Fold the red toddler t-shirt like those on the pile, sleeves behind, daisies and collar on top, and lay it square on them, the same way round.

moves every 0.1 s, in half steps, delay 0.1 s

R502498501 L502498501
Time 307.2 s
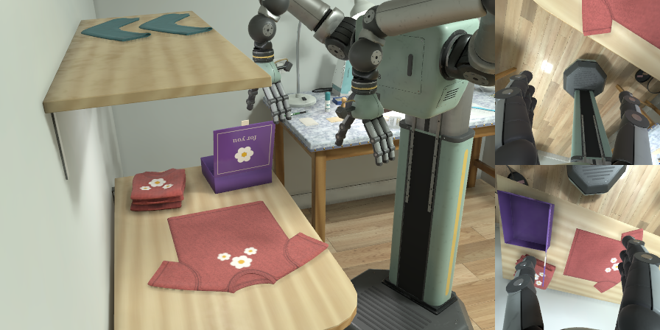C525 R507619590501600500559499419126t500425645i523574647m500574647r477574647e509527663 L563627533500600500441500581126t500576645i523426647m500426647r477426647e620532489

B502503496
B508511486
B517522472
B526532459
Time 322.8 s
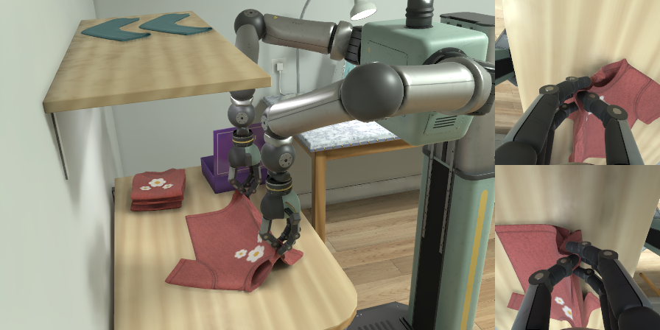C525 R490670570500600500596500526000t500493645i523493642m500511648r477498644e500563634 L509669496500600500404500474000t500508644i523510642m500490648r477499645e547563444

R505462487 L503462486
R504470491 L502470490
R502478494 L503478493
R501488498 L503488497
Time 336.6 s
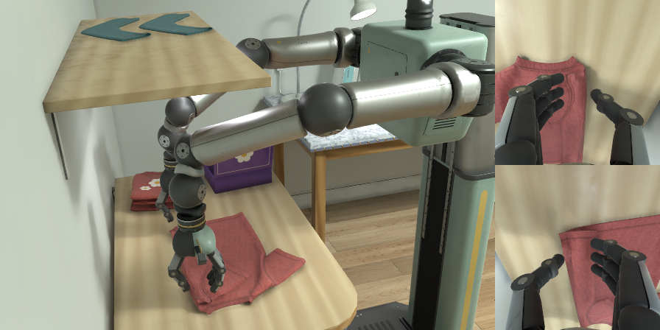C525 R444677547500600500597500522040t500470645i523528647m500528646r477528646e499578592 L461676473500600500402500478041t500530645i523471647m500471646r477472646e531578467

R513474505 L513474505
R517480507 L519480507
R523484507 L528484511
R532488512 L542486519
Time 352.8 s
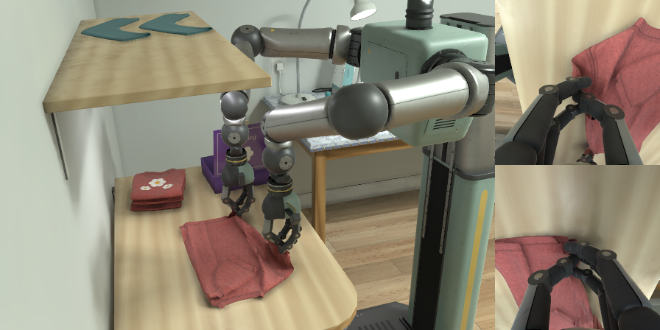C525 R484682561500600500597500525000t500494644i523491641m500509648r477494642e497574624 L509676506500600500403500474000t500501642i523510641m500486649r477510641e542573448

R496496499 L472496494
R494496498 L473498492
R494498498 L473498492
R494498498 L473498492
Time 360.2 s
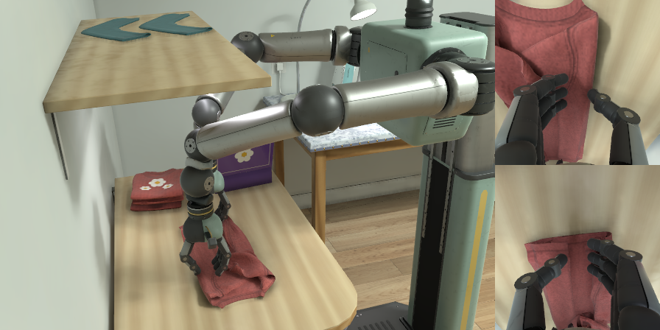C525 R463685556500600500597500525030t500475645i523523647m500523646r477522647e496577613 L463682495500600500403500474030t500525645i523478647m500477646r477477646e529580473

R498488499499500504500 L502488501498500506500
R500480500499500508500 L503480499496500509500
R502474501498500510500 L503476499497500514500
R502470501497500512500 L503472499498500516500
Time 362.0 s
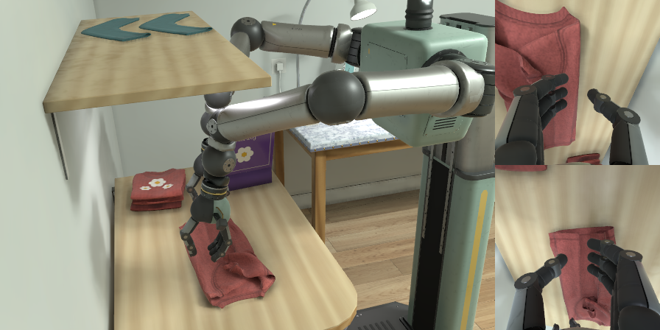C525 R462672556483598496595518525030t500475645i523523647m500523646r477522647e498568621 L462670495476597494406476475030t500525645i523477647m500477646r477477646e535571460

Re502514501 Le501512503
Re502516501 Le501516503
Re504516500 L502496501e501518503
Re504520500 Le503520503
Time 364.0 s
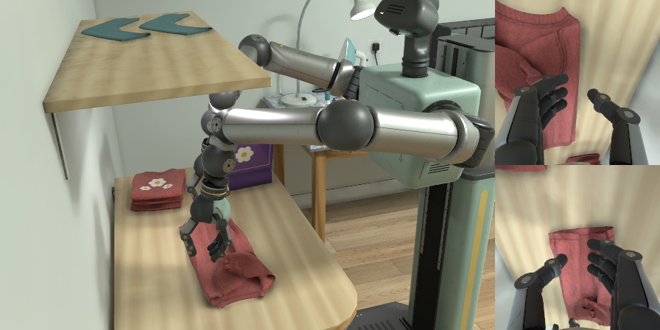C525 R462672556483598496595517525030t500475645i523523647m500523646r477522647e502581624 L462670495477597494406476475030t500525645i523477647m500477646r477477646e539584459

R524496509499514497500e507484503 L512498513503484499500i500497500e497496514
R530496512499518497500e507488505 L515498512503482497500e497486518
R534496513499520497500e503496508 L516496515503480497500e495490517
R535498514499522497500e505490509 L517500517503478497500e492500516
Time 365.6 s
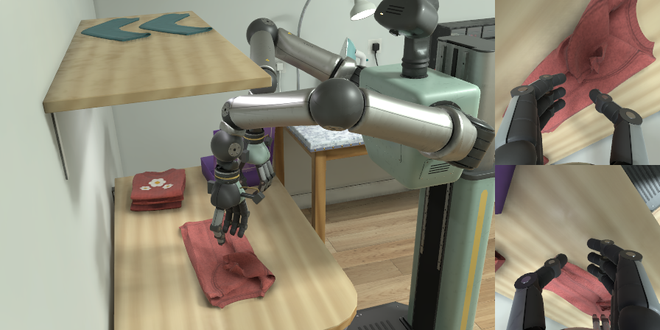C525 R496669569494600501585506448030t500475645i523523647m500523646r477522647e509571636 L477670512494600495453493412036t500527645i523474647m500474646r477474646e537577470

R542496514498526495500e507498516 L519498518505474498500e499498508
R540496513500526496500 L519498518503474497500
R535496514500524496500 L518498515504476495500
R532496512499520497500 L516500515504478495500
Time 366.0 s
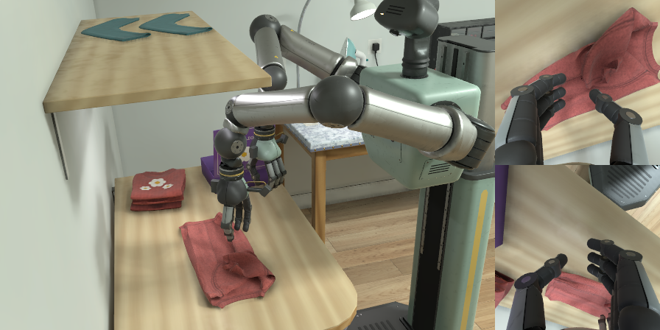C525 R504668573497600501573503432030t500475645i523523647m500523646r477522647e512570640 L481670516497600497472497404036t500527645i523474647m500474646r477474646e537576472

R529496509499518497500 L513500511503482497500e497504501
R525496508499516497500 L513498511503486499500e500496504
R521498506499512497500 L510498508503488499500e502492507
R516498504499508497500 L509498506503490499500e502492507
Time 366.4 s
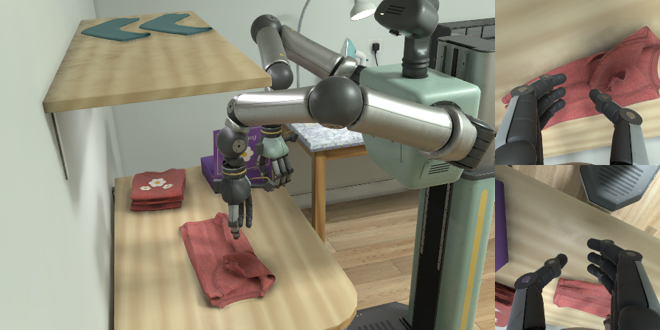C525 R510668575499600500563501423030t500475645i523523647m500523646r477522647e513570644 L483670519500600500484499401036t500527645i523474647m500474646r477474646e537577472

R508498501 Le499498504
hold
hold
hold
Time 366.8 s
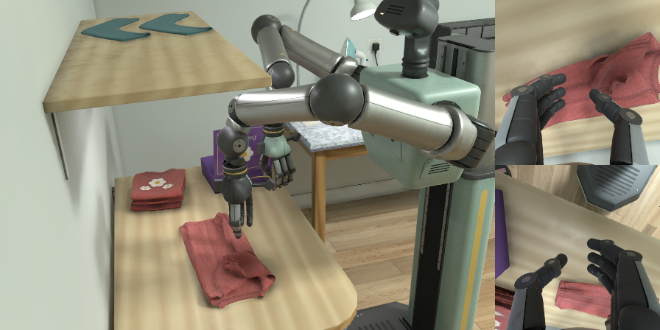C525 R511668575500600500561500421030t500475645i523523647m500523646r477522647e513570645 L484670520500600500488500401036t500527645i523474647m500474646r477474646e537575472

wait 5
R503498497 L503500499
R504498495 B501499500
R507498494 B501497500
R507500492 B502495500
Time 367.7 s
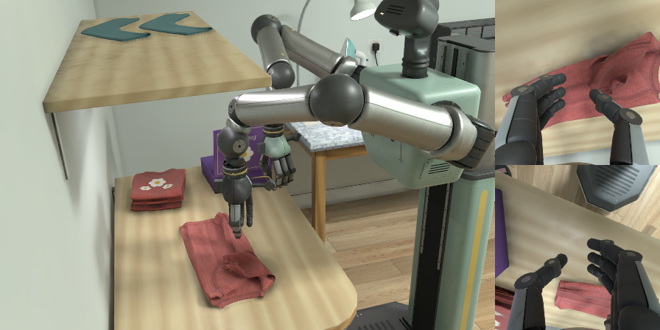C525 R511668575500600500562500421030t500475645i523523647m500523646r477522647e513570645 L484670520500600501488500401036t500527645i523474647m500474646r477474646e537576472

R510500491 L502498501 B503494500
R511498487 B504493500
R513498484 B504492500
R515498482 B504490500
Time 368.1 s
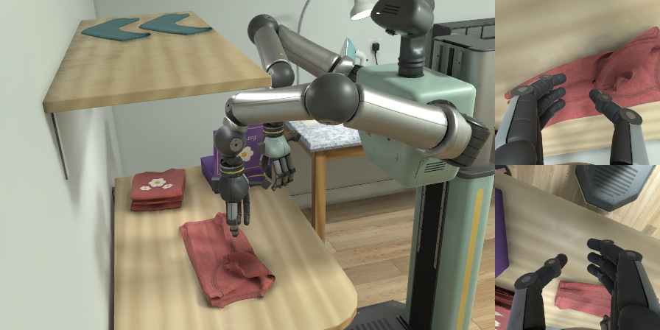C525 R511668575500600500562500421030t500475645i523523647m500523646r477522647e510570644 L482670522500600500488500401036t500527645i523474647m500474646r477474646e535576474

R518498481 L503498499 B505489500
R518500481 B505488500
R518500477 B506487500
R518498475 B506487500
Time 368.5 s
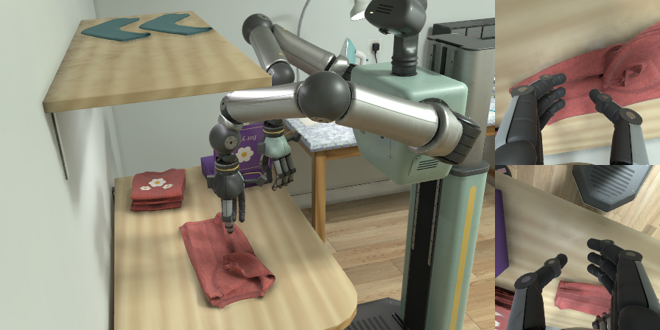C525 R511668575500600500562500421030t500475645i523523647m500523646r477522647e506569644 L478670526500600500488500401036t500527645i523474647m500474646r477474646e532575478

R521498474 B507486500
R523500475e498492467 B507486500
R522500476 B507486500
R521498474 B507485500
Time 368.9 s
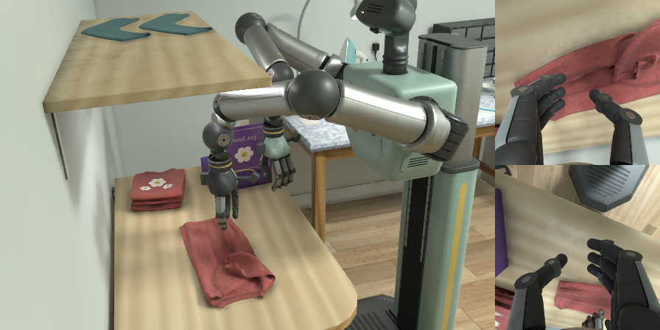C525 R511668575500600500562500421030t500475645i523523647m500523646r477522647e501568642 L474670531500600500488500401036t500527645i523474647m500474646r477474646e528576483

R521498474 B507485500
R520500476 B506486500
R523500475 B506486500
R523498475 B506486500
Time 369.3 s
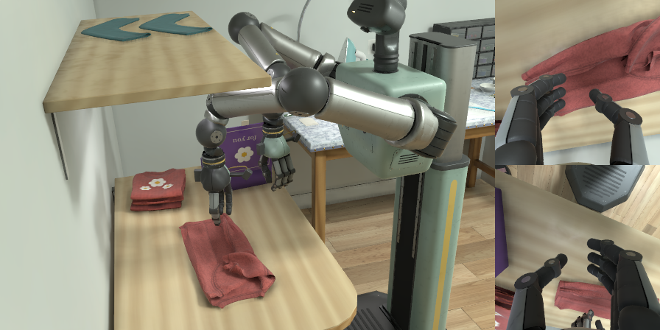C525 R511668575500600500562500421030t500475645i523523647m500523646r477522647e496567641 L470670537500600500488500401036t500527645i523474647m500474646r477474646e523576489

R520498478 B506487500
R518498477 B506488500
R517498479 B506488500
R515500482 B505489500
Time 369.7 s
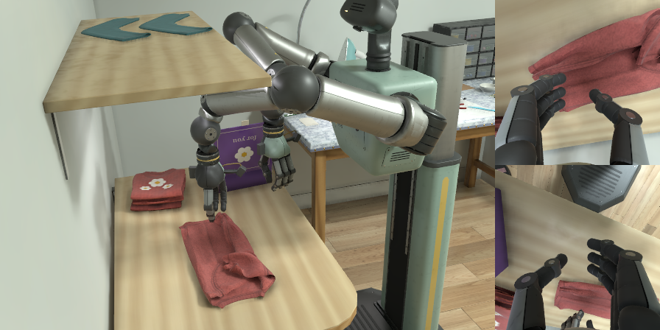C525 R511668574500600500562500421030t500475645i523523647m500523646r477522647e491566640 L466670542500600500488500401036t500527645i523474647m500474646r477474646e519576494

R515500484 B504491500
R514498486 B504492499
R511498487 B503493500
R508500490 B502495500
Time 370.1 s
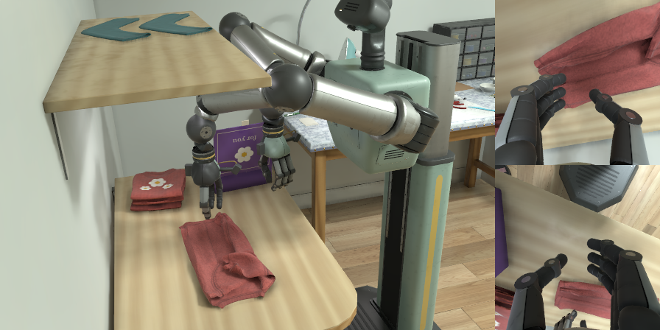C525 R511668575500600500562499421030t500475645i523523647m500523646r477522647e488566639 L463670546500600500487500401036t500527645i523474647m500474646r477474646e516576498

R507500492 B502496500
hold
R503498499
hold
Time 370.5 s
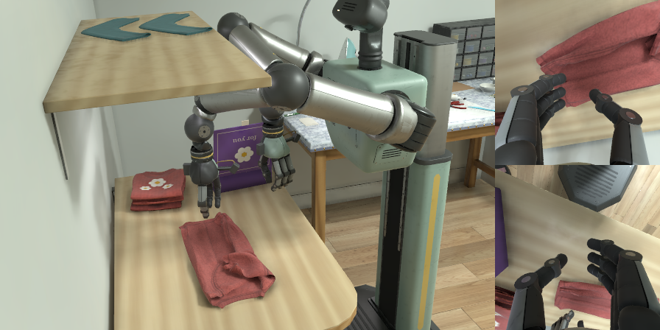C525 R511668575500600500562499421030t500475645i523523647m500523646r477522647e487566638 L462670547500600500487500401036t500527645i523474647m500474646r477474646e515576499

hold
hold
hold
L500504504500494500500t500499500i500501500
L502508507500488500500t500496499i500502500m500502500r500502500
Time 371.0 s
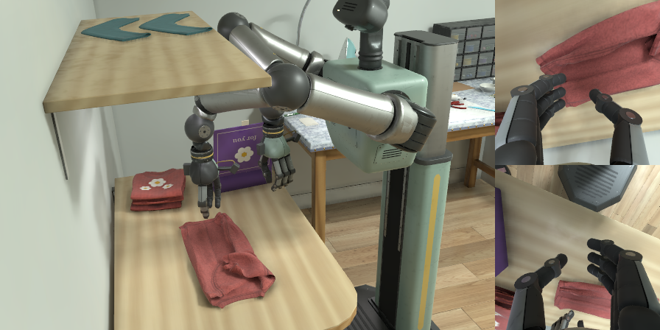C525 R511668575500600500562499421030t500475645i523523647m500523646r477522647e487566638 L462670547500600501487500401036t500527645i523474647m500474646r477474646e515576499

L502512511500484500500t500498500m500501500r500501500
L503516514502480501500t500498500
L503520514502478501500t500500501m500501500r500501500
L501520513502476501500t500501500
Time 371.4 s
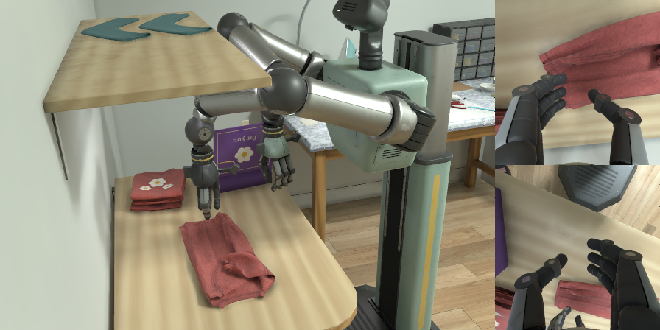C525 R511668575500600500562499421030t500475645i523523647m500523646r477522647e487566638 L462673549500600501499501400032t500525645i523476647m500475646r477475646e514578500

L502520516502476501500
L502520516500476500500
L503520514500478500500
L501520513502482501500
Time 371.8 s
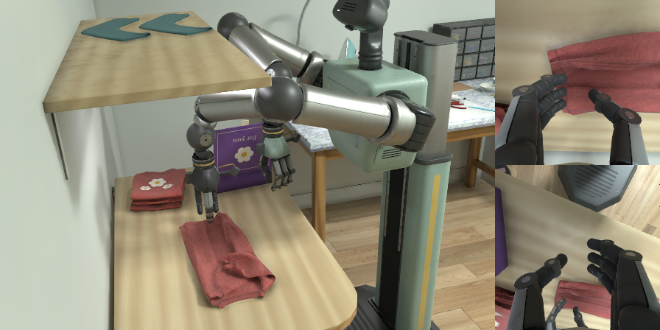C525 R511668574500600500562499421030t500475645i523523647m500523646r477522647e487566638 L462678552500600502518502402032t500526645i523476647m500476646r477476646e511583501

L502518511502488501500t500499500
L502516507500492500500
L502512505
L502512501
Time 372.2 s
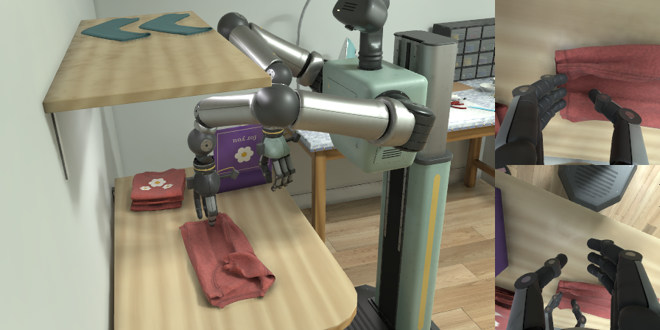C525 R511668575500600500562499421030t500475645i523523647m500523646r477522647e487566638 L462682554500600502528502404032t500526645i523476647m500476646r477476646e510587502

L502512501
L502512501
L502510501
L502510501
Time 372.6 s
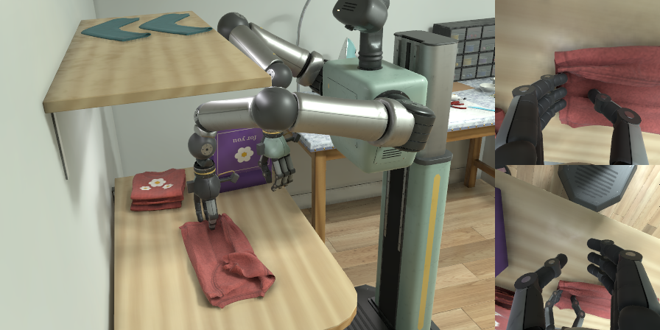C525 R511668575500600500562499421030t500475645i523523647m500523646r477522647e487566638 L462685555500600502529502404032t500525645i523476647m500476646r477476646e509589502

L502508501
L502508501i500499500
L503508499i500498501
Lr500499501
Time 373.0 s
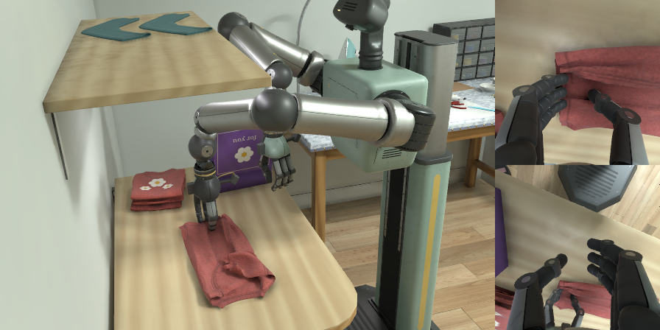C525 R511668575500600500562499421030t500475645i523523647m500523646r477522647e487566638 L462686555499600503529503404032t500525645i523478646m500476646r477477646e509589502

Li500497501
Lr500498501
Lt500498500i500499501m500501500r500500501
Lt500495500i500503501m500504500r500503501
L503506499
Lt500495500i500503501m500504500r500504501
L503506497t500495500i500504500m500504500r500504500
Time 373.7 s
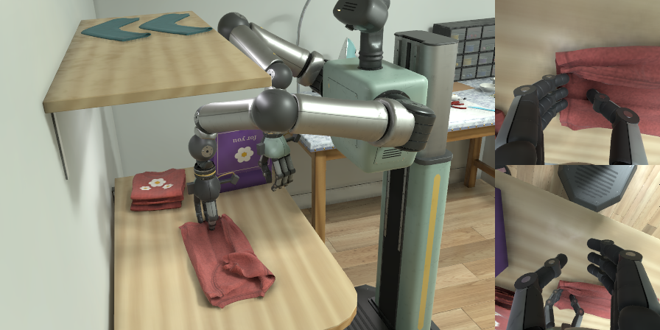C525 R511668575500600500562499421030t500475645i523523647m500523646r477522647e487566638 L462686555499600503528503404026t500523645i523479646m500479646r477478646e509589502

Lt500495500i500504500m500504500r500505500
Lt500495500i500504500m500504500r500505500
Lt500495500i500504500m500504500
Lt500495500i500504500m500504500r500504500
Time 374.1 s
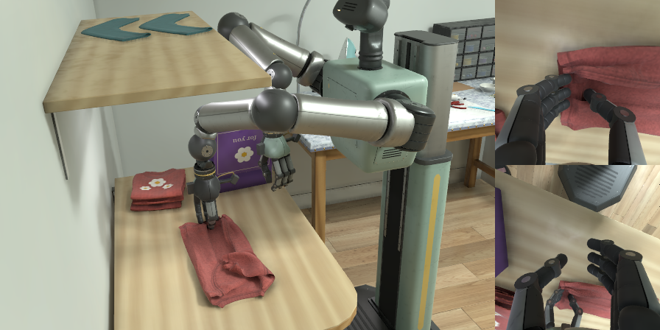C525 R511668575500600500562499421030t500475645i523523647m500523646r477522647e487566639 L461686555499600503528503404017t500518645i523483646m500483646r477482646e509589502

Lt500495500m500504501r500504501
Lt500495500i500504501m500504501
Lt500494500m500505500r500504501
Lt500494500i500504501m500506500r500505500
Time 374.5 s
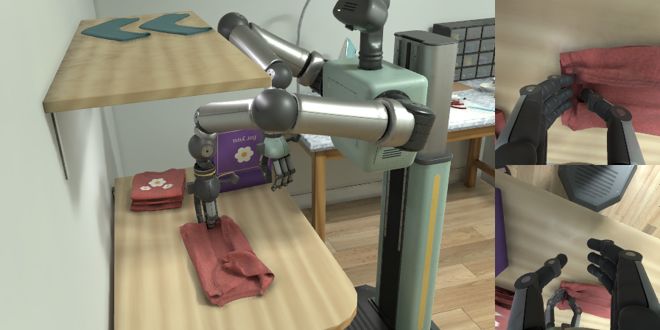C525 R511668575500600499562499421030t500475645i523523647m500523646r477522647e487566638 L461686555499600503528503404009t500514645i523486646m500487647r477486647e509589502

Lt500494499i500505500m500507499r500505500
Lt500494500i500505500m500506500r500506500
Lt500494499i500505500m500506499r500505500
Lt500496499i500505500m500507499r500505500
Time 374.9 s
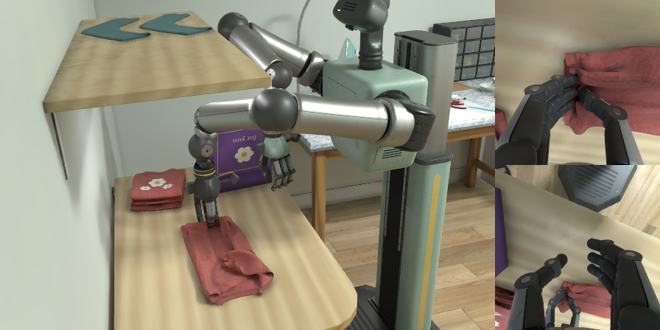C525 R511668575500600499562499421030t500475645i523523647m500523646r477522647e487566638 L461686555499600503529503404000t500509646i523490646m500492647r477491647e509589502

Lt500498499i500505500m500508499r500505500
Li500505500m500504499r500505500
Li500505500m500503498r500505500
Li500505500r500505500
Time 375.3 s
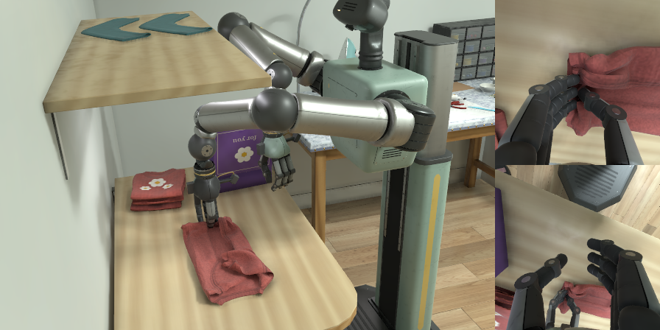C525 R511668575500600499562499421030t500475645i523523647m500523646r477522647e487566638 L461686555499600503529503404000t500510647i523494647m500493649r477495647e509589502

Lt500490496i500503499m500508497r500503499
Lt500482491i500506496m500513495r500506496
Lt500475486i500510494m500517493r500510494
Lm500518492
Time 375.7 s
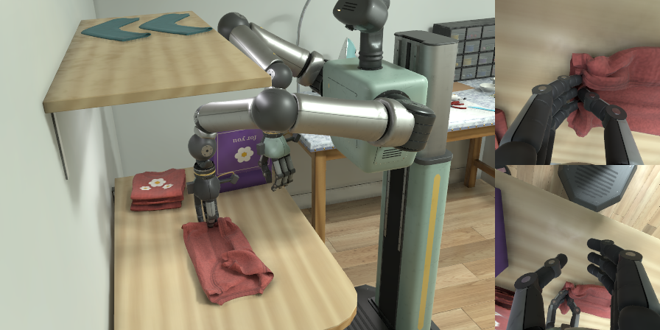C525 R511668575500600500562499421030t500475645i523523647m500523646r477522647e487566638 L461686555499600503529503404000t500509646i523498646m500492648r477499646e509589502

Lr500506497
Li500503499
Lt500485491
hold
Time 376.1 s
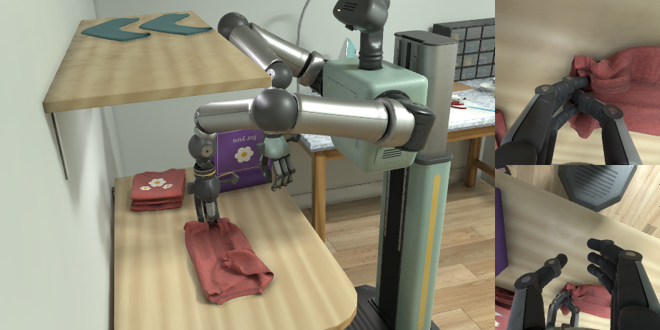C525 R511668575500600500562499421030t500475645i523523647m500523646r477522647e487566638 L462686555499600502529503404000t500499641i523506642m500491649r477507642e509589502

hold
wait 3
L503500499500500500500
L503492499
L503482497e505486498
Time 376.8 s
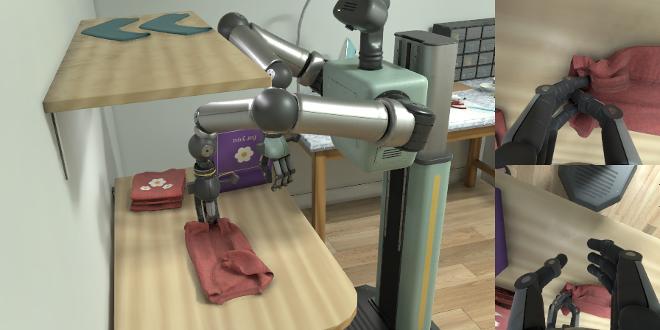C525 R511668575500600500562499421030t500475645i523523647m500523646r477522647e487566638 L462686555499600503529503404000t500498641i523506642m500490649r477507642e509589502

L504474495502500501500m500521491e507482494
L505470493
L505470493502500501500
L502470494
